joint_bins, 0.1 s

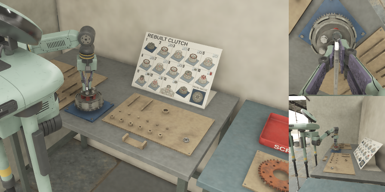R joints -82 109 60 124 60 106 80, 543 98 124, -1 9 -100, -76 64 6, 10. Torso joints 584. Base. Camera -301 -855 856, 68 50 -53, 61 -79 3

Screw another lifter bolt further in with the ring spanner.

131 125 126 129 130 129 169 0 128 128 128 128
